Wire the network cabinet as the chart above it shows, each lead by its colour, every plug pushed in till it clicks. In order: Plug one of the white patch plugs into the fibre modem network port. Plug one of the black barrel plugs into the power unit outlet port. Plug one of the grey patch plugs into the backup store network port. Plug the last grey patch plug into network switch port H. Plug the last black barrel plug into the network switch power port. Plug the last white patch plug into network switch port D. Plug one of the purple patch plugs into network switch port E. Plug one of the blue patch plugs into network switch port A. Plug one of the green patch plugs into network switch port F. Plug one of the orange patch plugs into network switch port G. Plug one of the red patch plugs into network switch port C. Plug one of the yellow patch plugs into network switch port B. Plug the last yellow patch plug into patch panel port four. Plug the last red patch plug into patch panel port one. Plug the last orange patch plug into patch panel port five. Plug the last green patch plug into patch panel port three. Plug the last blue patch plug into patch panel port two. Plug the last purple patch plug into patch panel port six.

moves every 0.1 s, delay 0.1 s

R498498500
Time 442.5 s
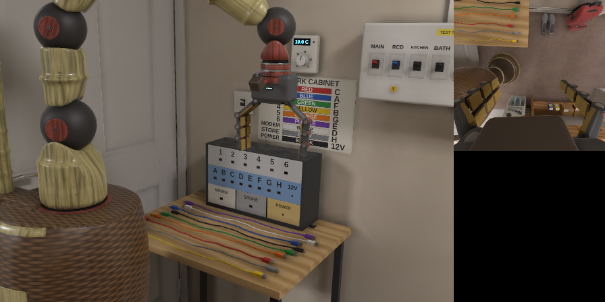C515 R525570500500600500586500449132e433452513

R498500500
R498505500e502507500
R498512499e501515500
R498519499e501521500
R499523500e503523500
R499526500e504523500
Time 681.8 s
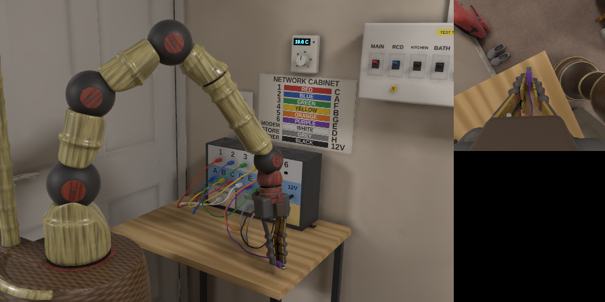C515 R534657544509598485414500449012e462508535

R500475520500481500500
R500475521500481500500
R499476522500481501500
R499476522500481501500
R499476522501480500500
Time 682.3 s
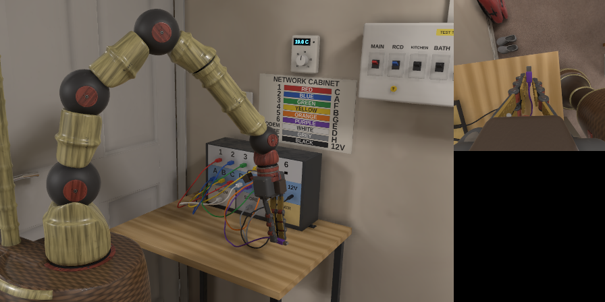C515 R535645554514598488435500424012e454503536

R499477522501481500500
R499477523500481500500
R500478524500481500500
R499479524500481500500
R500479524501481500500
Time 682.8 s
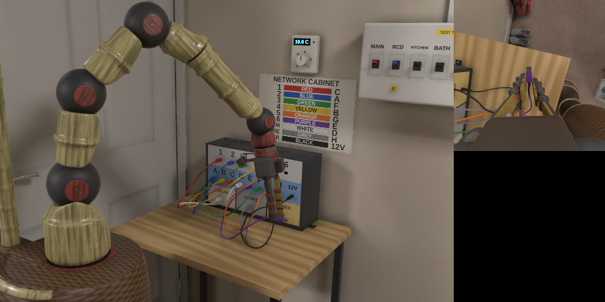C515 R535633567517598494468500405012e449499537

R500478524501481500500
R500479524500480500500
R500479525500480500500
R499480525500481500500
R500479525501481500500
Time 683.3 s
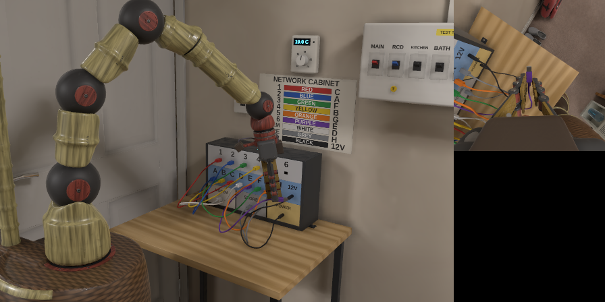C515 R536622580518598500503499400012e445497539

R501479524501481500500
R501479524501481500500
R501479524500481500500
R502480525500481500500
R502482526500481500500
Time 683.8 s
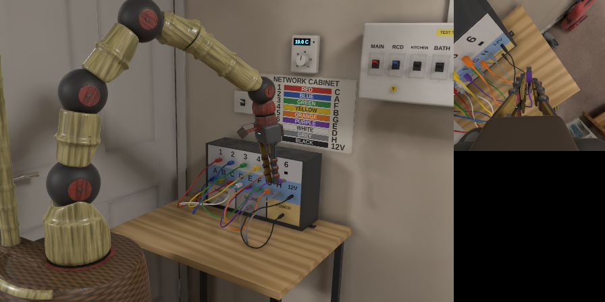C515 R536612593517598506537500407012e444496541

R503486526501480500500
R504490527501480500500
R504498526501481500500
R504505524500482500500
R504511520500484500500
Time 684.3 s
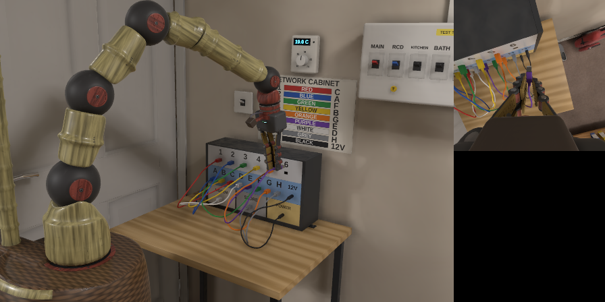C515 R539607607513598512567500426012e448498546

R504515516501487500500
R504516513501491499500
R504513510501495499500
R504509508500497499500
R502505505
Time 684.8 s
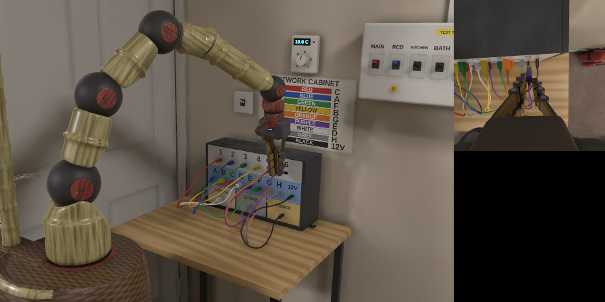C515 R542615616510598514581500441012e455504552

R501502502
hold
hold
hold
hold
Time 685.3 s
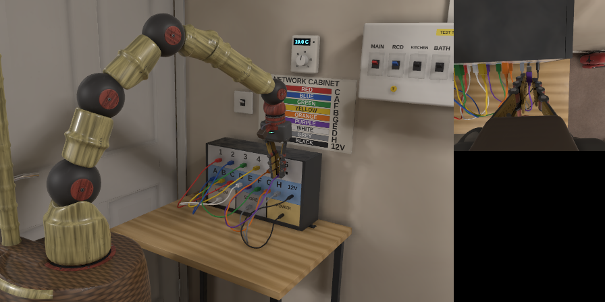C515 R543617617510598514581500442012e456505553

hold
R500498501499499501500
R501498502497499502500
R502499503497499501500
R502499504
R501498504
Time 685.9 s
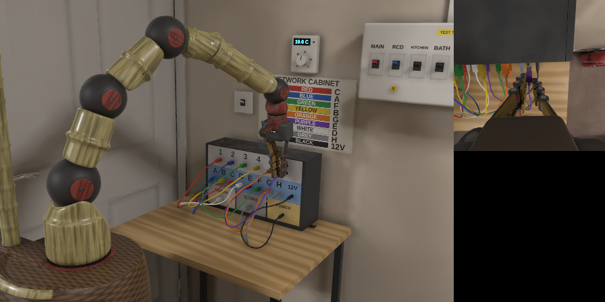C515 R543617618508599512582500443012e458507555

R501497504
R501497504
R502498505
R504498507
R505497508
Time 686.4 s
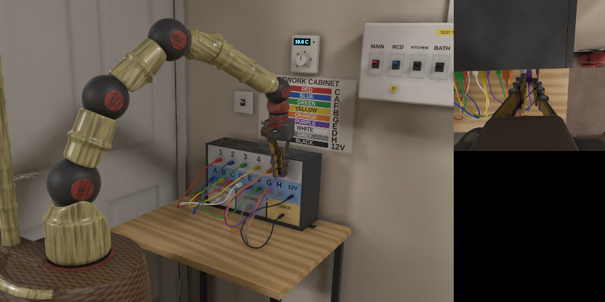C515 R545617620508599511582499443012e460508556

R505497509
R506497510
R505497509
R503497506
R501497504
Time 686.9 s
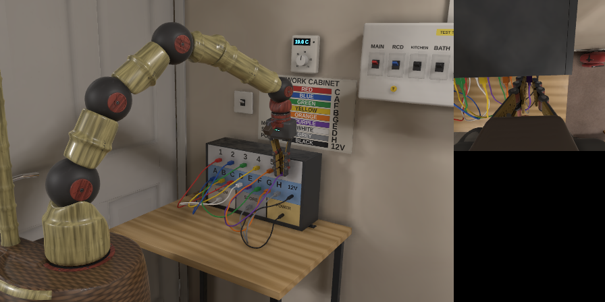C515 R547617622507599510582500443012e462511559

R500498501
R498498499
R497498498
R497498498
hold
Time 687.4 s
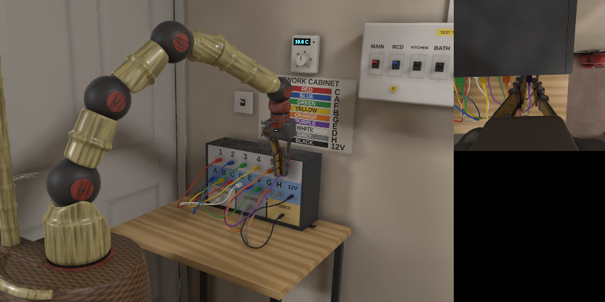C515 R546617622509599511582499443012e461509557

hold
R497498499500500500510
hold
hold
hold
hold
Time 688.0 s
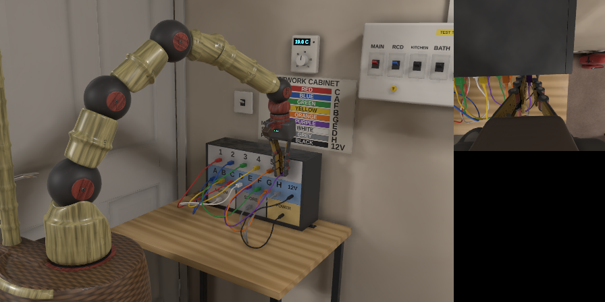C515 R546617622509599511582499443014e460509557

R499498499
R499497499
R498494498
R495487495
R492480491
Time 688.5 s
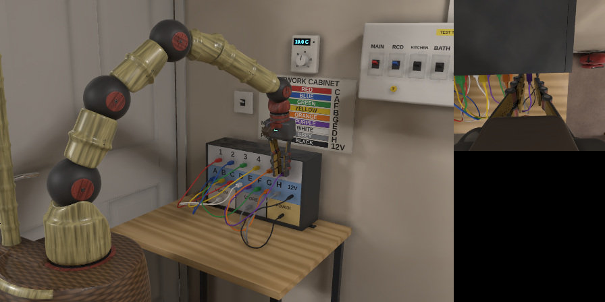C515 R546616622509599511582499443022e460508557

R488474485500500500505
R483470478
R479468473500500500518
R477469469
R476471467500500501531
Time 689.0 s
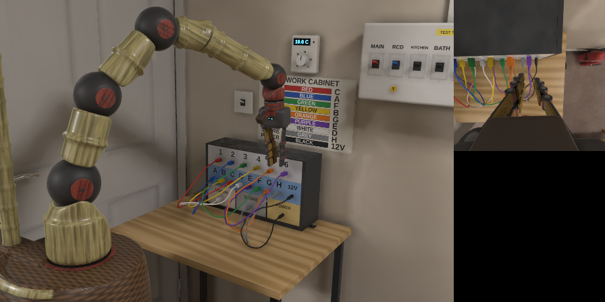C515 R540604613509599512582499443025e451500549

R475472466
R476474468499500501527
R478477472
R483482479499500500513
R489487485
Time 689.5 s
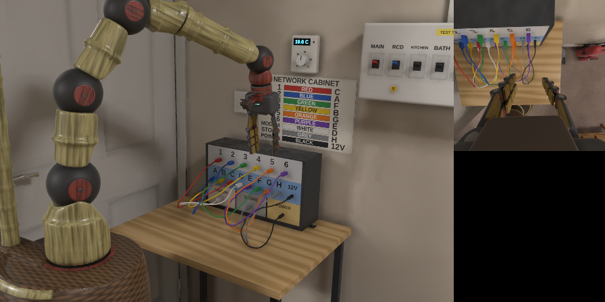C515 R529592598509599512582500443061e436491536

R494492491
hold
hold
hold
hold
